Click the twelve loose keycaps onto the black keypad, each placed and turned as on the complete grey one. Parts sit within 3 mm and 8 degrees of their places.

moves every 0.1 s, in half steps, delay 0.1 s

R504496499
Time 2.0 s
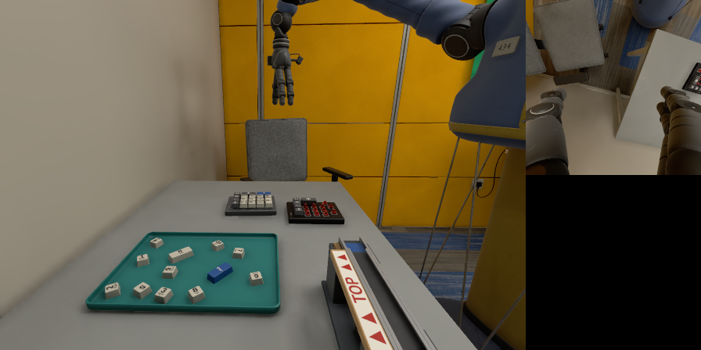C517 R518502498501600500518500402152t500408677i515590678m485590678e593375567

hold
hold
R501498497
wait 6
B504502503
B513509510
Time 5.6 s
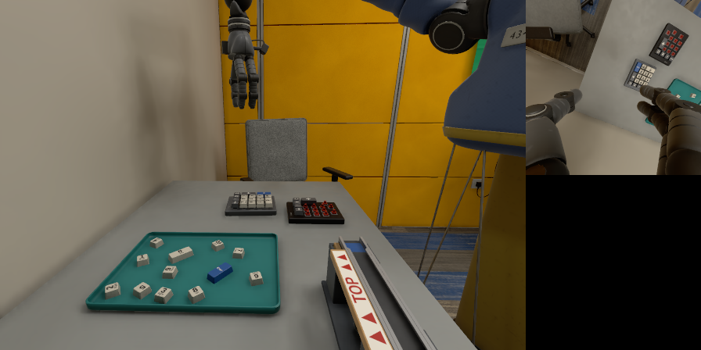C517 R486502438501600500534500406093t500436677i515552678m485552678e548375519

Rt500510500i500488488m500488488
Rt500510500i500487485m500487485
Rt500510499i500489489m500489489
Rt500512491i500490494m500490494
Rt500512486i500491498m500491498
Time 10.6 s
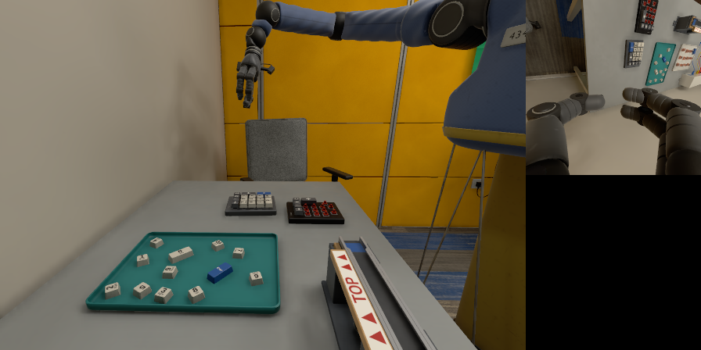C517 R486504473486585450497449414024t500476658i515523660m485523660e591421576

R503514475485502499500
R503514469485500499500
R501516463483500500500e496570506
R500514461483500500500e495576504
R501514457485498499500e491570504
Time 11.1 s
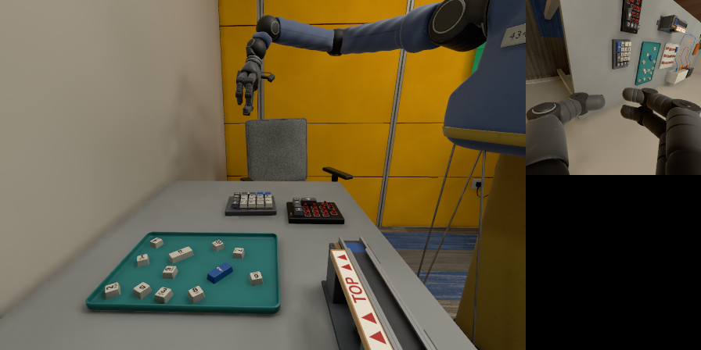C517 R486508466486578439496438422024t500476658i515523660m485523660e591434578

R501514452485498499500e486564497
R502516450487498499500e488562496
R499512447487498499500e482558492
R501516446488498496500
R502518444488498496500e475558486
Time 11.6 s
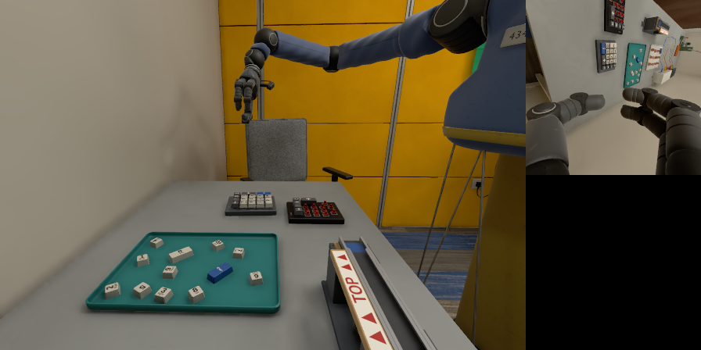C517 R486513453489570429496428430024t500476658i515523660m485523660e588452577

R502518444489498493500e477552483
R504520443489498493500e471550481
R505520438491496493500e468546478
R506520436493496492500e462544474
R506518436495496491500e461546470
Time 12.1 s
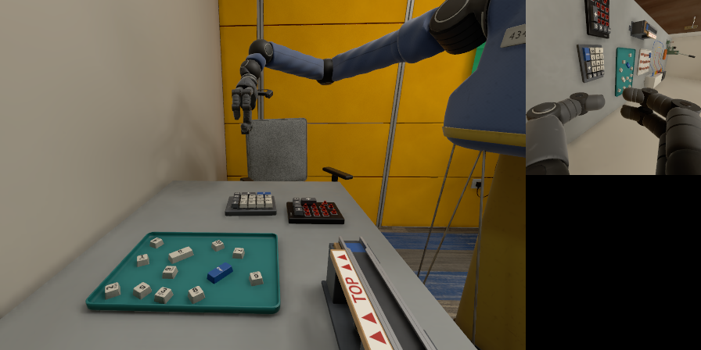C517 R486519438495563423493422437024t500476658i515523660m485523660e580467572

R507520433495496491500e460544468
R508518431495494491500e457540465
R509516428497494493500e454534462
R510512426497494493500e452534458
R514510424499492492500e451528456
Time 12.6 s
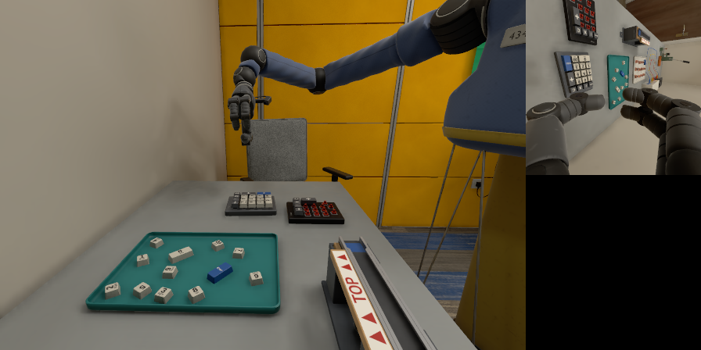C517 R488524420504560420490421440024t500476658i515523660m485523660e568478562

R514508424500492494500e449522455
R513506422500492494500e448518453
R517506421502490493500e447516450
R518502423502490495500e446512448
R518500423503490497500e448508447
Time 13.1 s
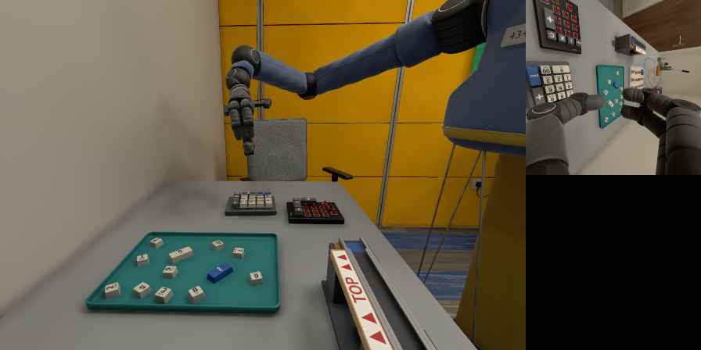C517 R492527399515559421489421439024t500476658i515523660m485523660e554484549

R520498424503490497500e448502447
R520496424505490496500e447494445
R522498428506490498500e449494444
R523496429506490498500e451490444
R525496431507490497500e450486442
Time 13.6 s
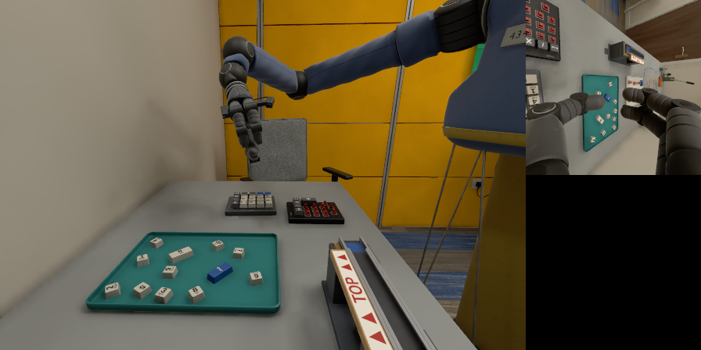C517 R497528380524562425493424435024t500476658i515523660m485523660e540484535

R524494433508490499500e450480440
R525494435509490501500e451476439
R524492440509490501500e457476442
R523492442511490502500e455470438
R522492445511490502500e458466439
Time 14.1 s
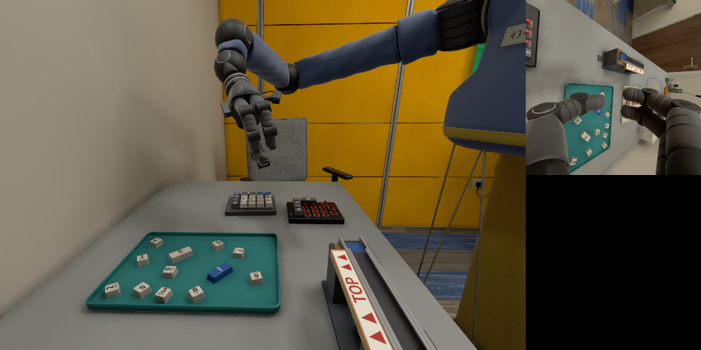C517 R503527361532568434499430428024t500476658i515523660m485523660e525477515

R523492448512490504500e460464438
R523494453512490504500e466464444
R522494455512492504500e465456442
R519492459512492504500e468452444
R516492464513492506500e473456446
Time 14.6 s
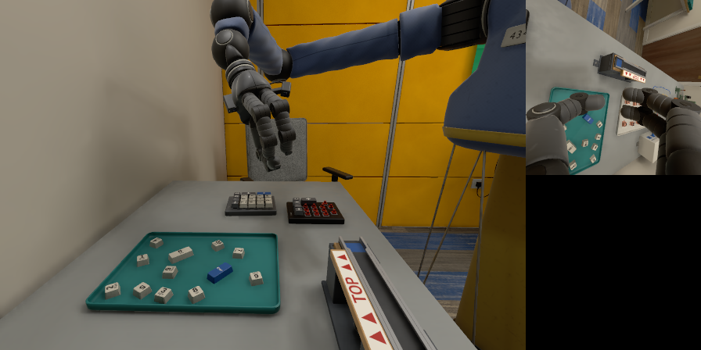C517 R508526350535575443507438422024t500476658i515523660m485523660e517469502

R513494467513494506500e476456449
R511494472515496505500e479452450
R509496479515498505500e477450451
R506496483515500507500e481446456
R502496489515502507500e486448463
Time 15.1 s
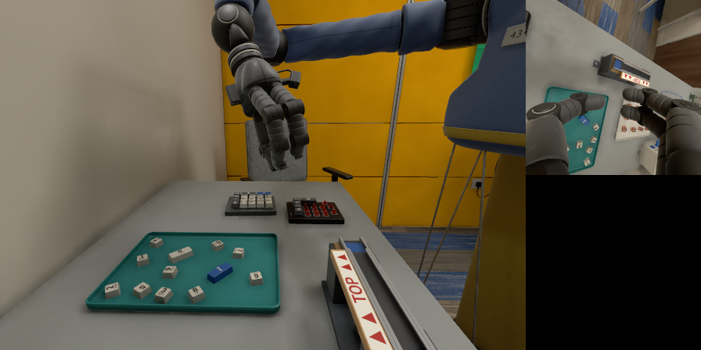C517 R510526344533583455513448415024t500476658i515523660m485523660e510456489

R499496492517502504500e487450460
R495496498517504504500e492450462
R492496501517506504500e492448469
R489496506515508505500e497450475
R488496509515510505500e499452479
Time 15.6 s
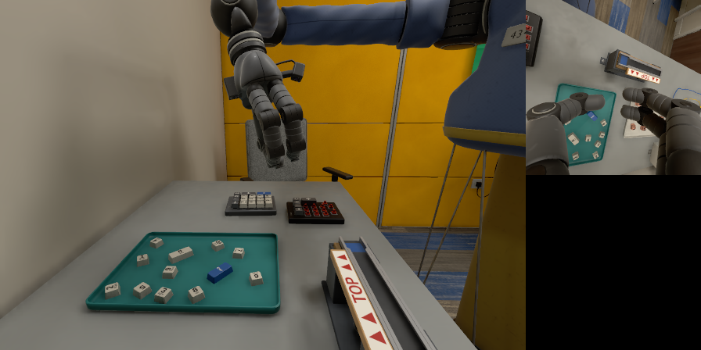C517 R508526343528590466511462408024t500476658i515523660m485523660e508442479

R486496514515512505500e501452480
R482492515515512505500e501452480
R480494516515512505500e502454482
R481494518515512505500e503458484
R480492520515514505500e503462486
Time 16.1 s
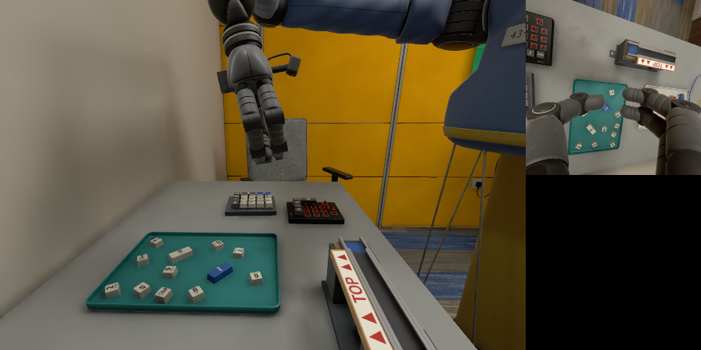C517 R503525347521595475503474403024t500476658i515523660m485523660e508429474

R480490520513514506500e505458485
R478490521513514506500e506458487
R480490520510512505500e506462487
R480490520510512505500e506466487
R480488520511512507500e507466489
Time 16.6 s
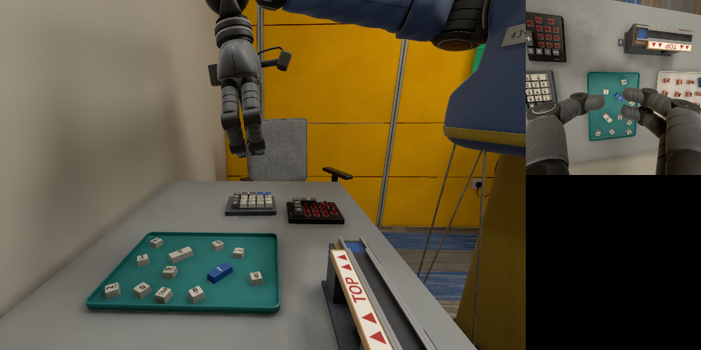C517 R496523354514598484490486402024t500476658i515523660m485523660e510415471

R480488520511512507500e506470487
R482486520508512505500e507470491
R484488519508512505500e506474493
R484486519508510505500e505476492
R484488519508510505500e507472489
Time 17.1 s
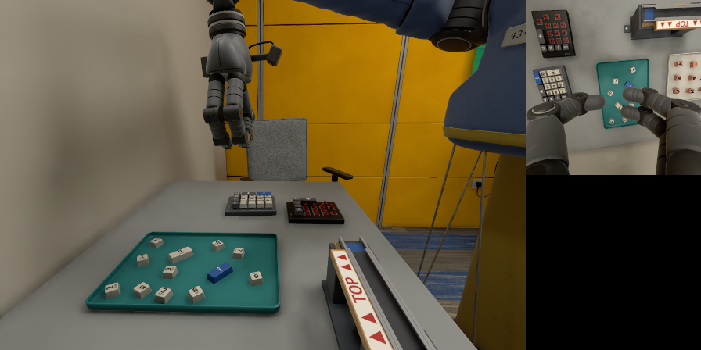C517 R490521360508599491480493402024t500476658i515523660m485523660e512407469

R485488516506510504500e508474493
R485488516506510504500e506478493
R487488516506508504500e504484494
R486488514506508504500e504484494
R490488512506508504500e504486494
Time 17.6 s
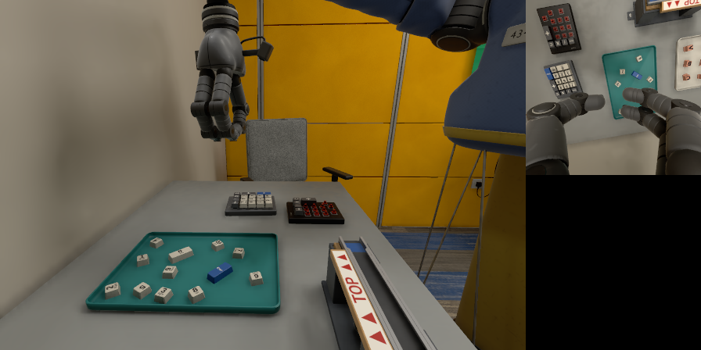C517 R486519364505600495473497404024t500476658i515523660m485523660e514401468

R490488512504506505500e505486496
R492490512504506505500e505488496
R493490509503506503500e502492495
R497492508503504501500e502492495
R496492506503504501500
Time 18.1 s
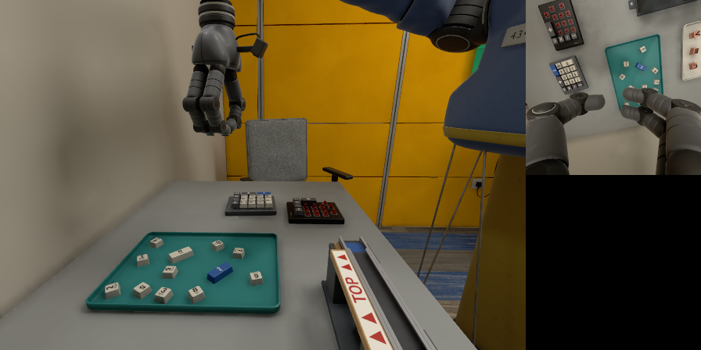C517 R482517367501600498467499405024t500476658i515523660m485523660e515397467

R498494505
R499492503501502504500
R501494502
hold
hold
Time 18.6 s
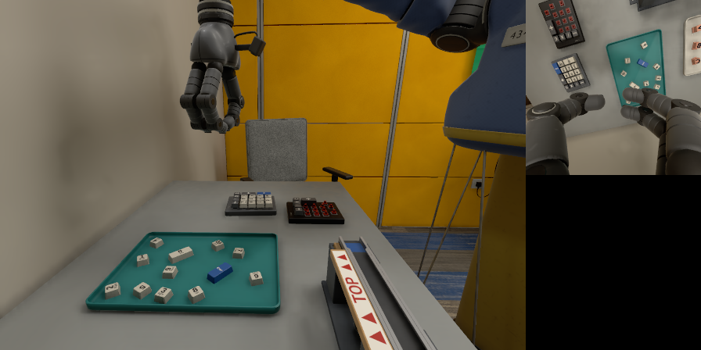C517 R481516369500600500466500406024t500476658i515523660m485523660e516395467

R493512498
R483532500502500499500
R475566501e482540481
R470594501e477556479
R471612502e473572480
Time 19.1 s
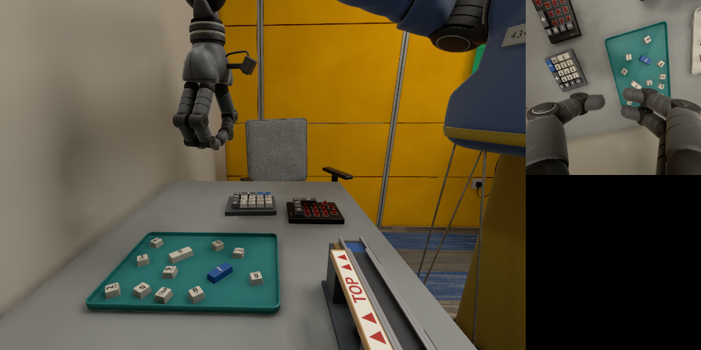C517 R477526369501600501466501406024t500476658i515523660m485523660e514399465

R474610504e476572481
R484584502
R494550500
R497518499
hold
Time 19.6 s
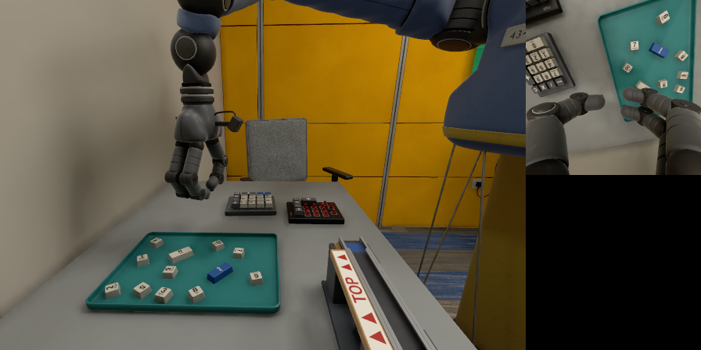C517 R471548370501600501466501406024t500476658i515523660m485523660e509413460

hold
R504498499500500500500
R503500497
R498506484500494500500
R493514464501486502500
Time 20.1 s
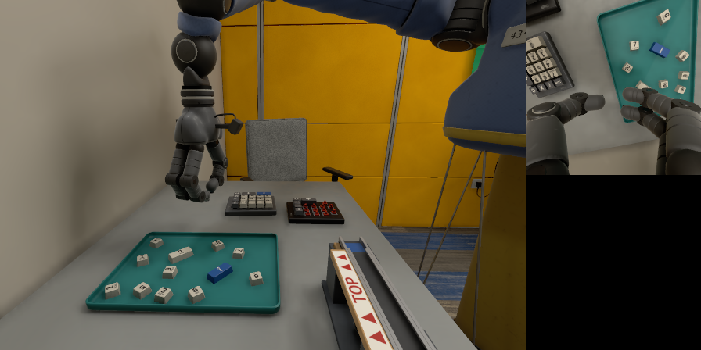C517 R471549369501600500466501406024t500476658i515523660m485523660e509414460

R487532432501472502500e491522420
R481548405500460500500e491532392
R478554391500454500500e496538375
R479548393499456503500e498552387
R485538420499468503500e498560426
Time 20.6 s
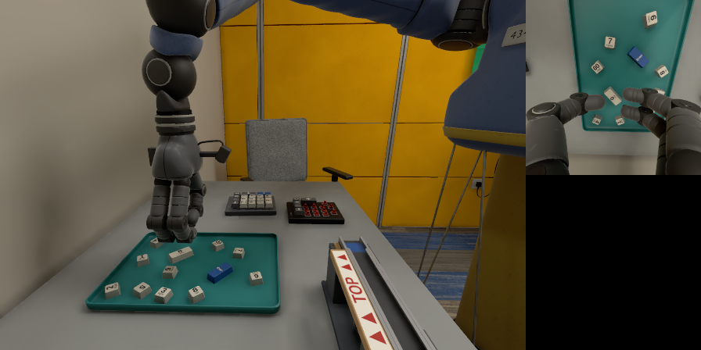C517 R466560348501600501497501400024t500476658i515523660m485523660e508420438

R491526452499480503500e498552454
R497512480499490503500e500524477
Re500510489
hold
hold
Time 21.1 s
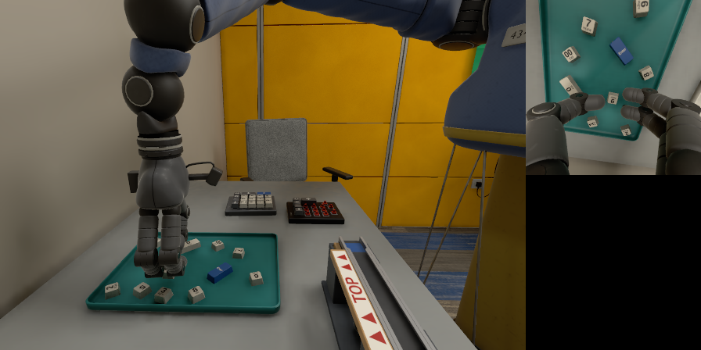C517 R464565339500600500510500401024t500476658i515523660m485523660e508428426

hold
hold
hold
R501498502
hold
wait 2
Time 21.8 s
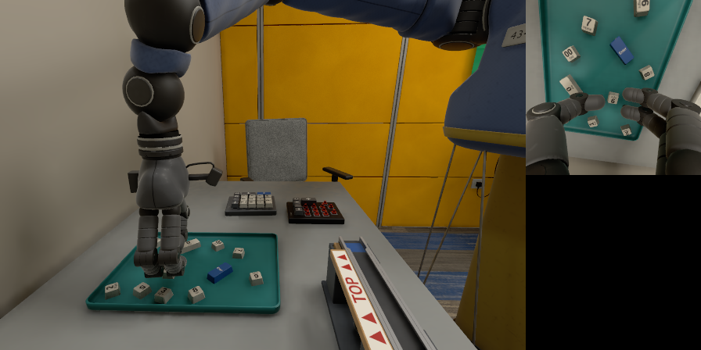C517 R464565339500600500510500400024t500476658i515523660m485523660e508428427

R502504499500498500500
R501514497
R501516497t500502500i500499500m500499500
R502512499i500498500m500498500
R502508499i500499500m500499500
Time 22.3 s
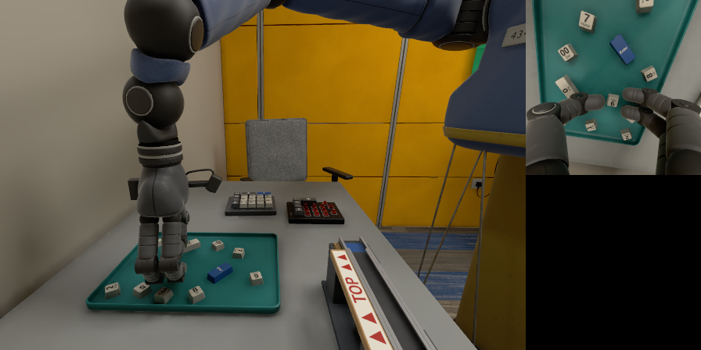C517 R464568339500600500511500401023t500477658i515522660m485522660e507430426

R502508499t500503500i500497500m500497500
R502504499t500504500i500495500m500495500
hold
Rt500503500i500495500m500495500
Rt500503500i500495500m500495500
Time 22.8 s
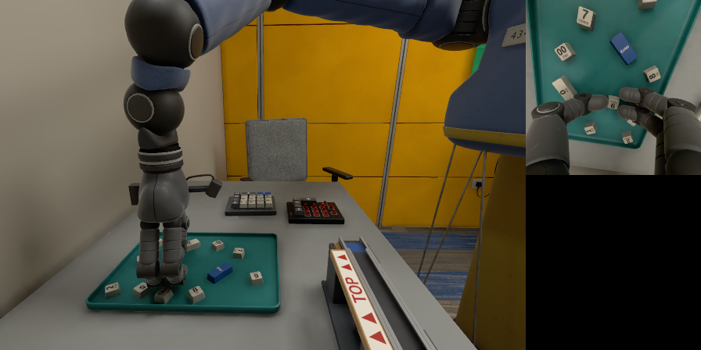C517 R464570339500600500511500401014t500481658i515517660m485517660e507431426

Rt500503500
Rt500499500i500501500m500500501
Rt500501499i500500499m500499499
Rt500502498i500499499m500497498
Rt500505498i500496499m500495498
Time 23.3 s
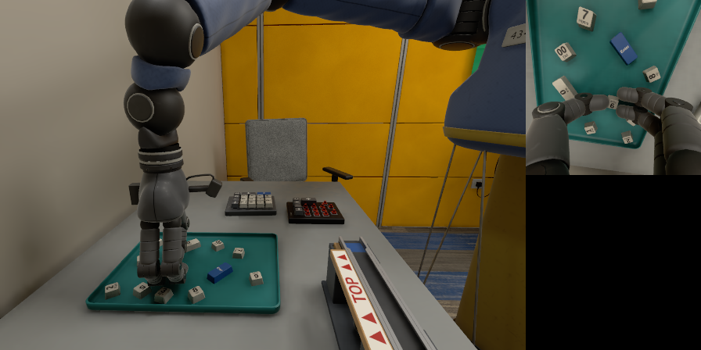C517 R464570339500600500511500401010t500482659i515514659m485515660e507431426

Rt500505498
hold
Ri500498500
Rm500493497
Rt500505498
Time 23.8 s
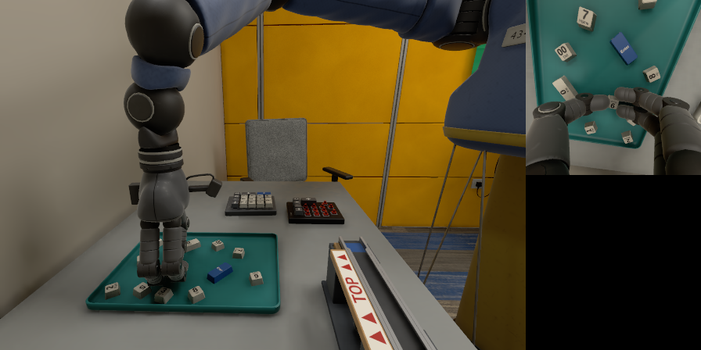C517 R464570339500600500511500401007t500483659i515510659m485516661e507431426

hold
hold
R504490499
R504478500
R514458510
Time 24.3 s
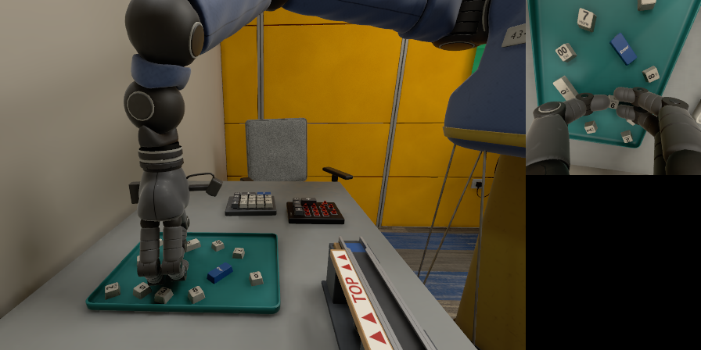C517 R464569339500600500511500401007t500483659i515510659m485516661e507431426

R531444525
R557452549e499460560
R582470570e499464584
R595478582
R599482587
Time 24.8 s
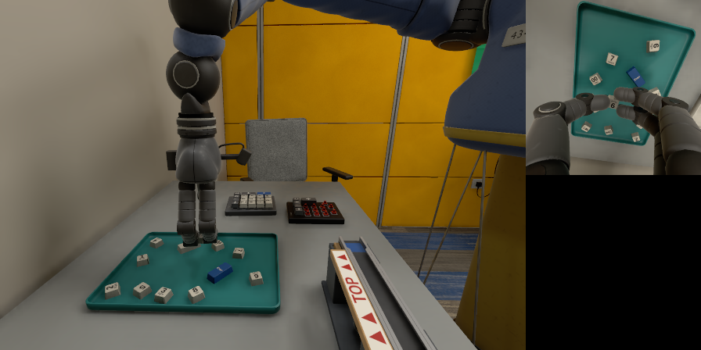C517 R477559351499600500511500401007t500483659i515510659m485516661e507421440

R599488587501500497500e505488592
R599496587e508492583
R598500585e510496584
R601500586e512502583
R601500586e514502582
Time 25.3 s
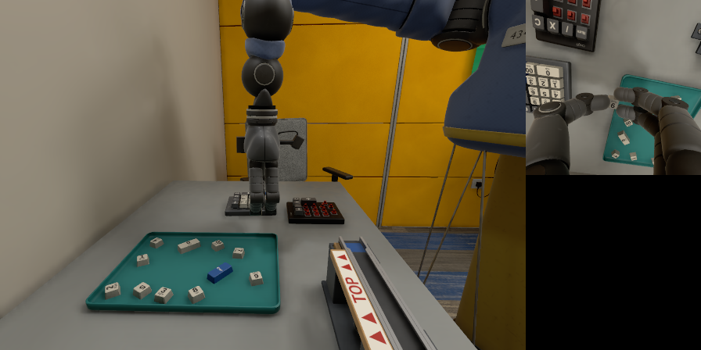C517 R503557374499600500511500401007t500483659i515510659m485516661e509417466

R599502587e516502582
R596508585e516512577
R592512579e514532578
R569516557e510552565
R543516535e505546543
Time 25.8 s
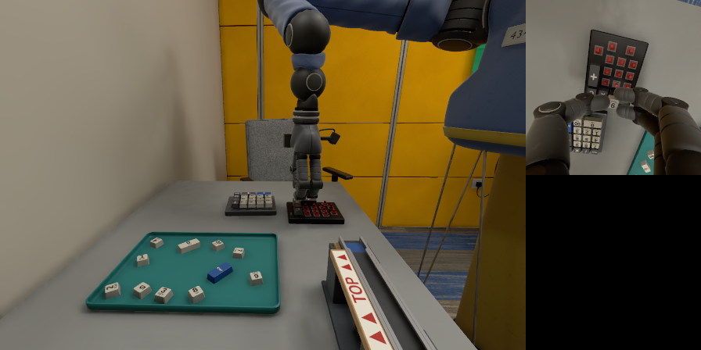C517 R527559396499600500511500401007t500483659i515510659m485516661e513419488

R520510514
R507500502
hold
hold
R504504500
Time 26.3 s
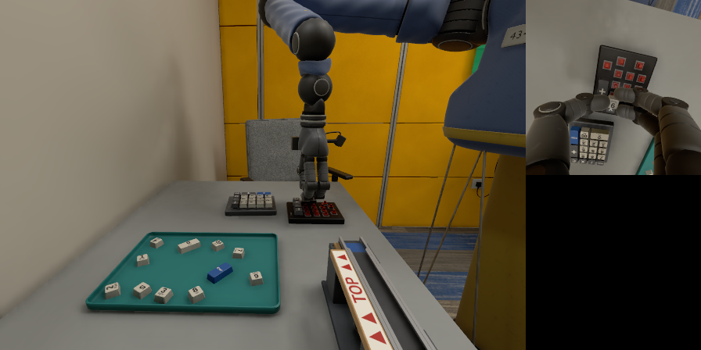C517 R531561400500600500511500401007t500483659i515510659m485516661e514424493

R504508499t500503498m500494497
R504512499t500501499m500498499
R504512499t500499500i500501500m500501500
R504508499t500498500i500503500m500502500
R502502499t500496500i500504500m500504500
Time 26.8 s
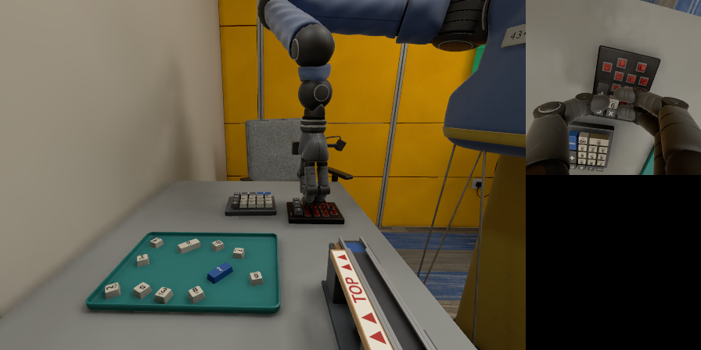C517 R531564400500600500511500401008t500483659i515511659m485516661e513427492

Rt500493500i500511501m500507500
Rm500506499
Ri500508501
hold
Rm500500499
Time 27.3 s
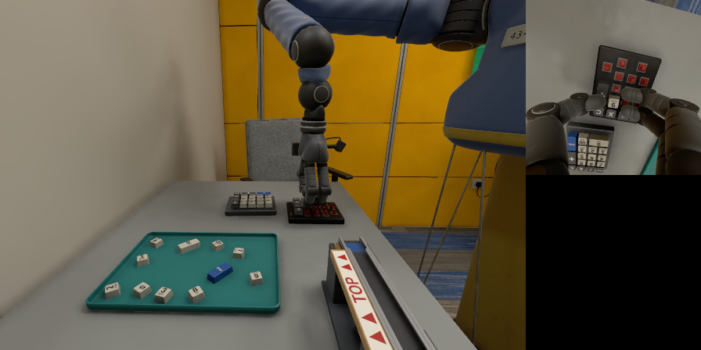C517 R531564400500600500511500401023t500476659i515521660m485523660e513427492

hold
Rm500499500
R501490497
R499484496
R488478490500498500500
R471476479500492500500
R440480459502484499500e492484473
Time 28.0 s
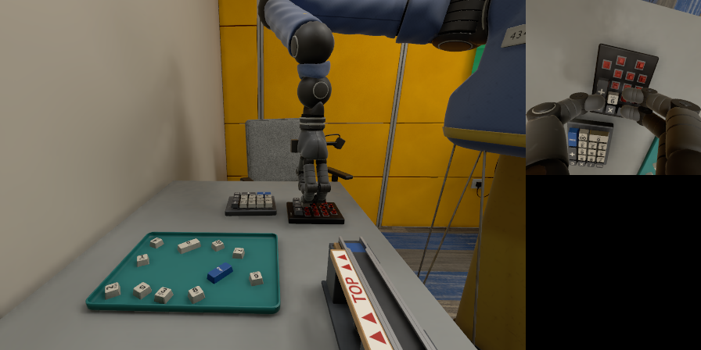C517 R530562399500600500511500401024t500476659i515522660m485522660e513425492

R410486442502478499500e487486447
R393492431500474500500e485490437
R390496428499474503500e485496437
R388496431499474503500e485498433
R388496431501474502500e485500427
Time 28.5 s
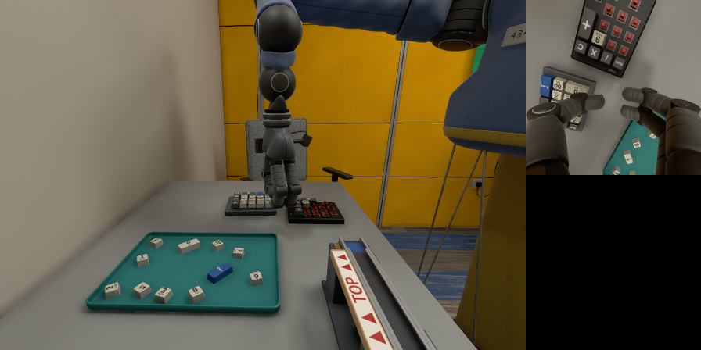C517 R506559384501600500531500405024t500476659i515522660m485522660e510422479

R390502430501472502500e485506416
R390508430499472503500e486514413
R393516431499474503500e488522412
R399522436499476503500e491526407
R424526452500482504500
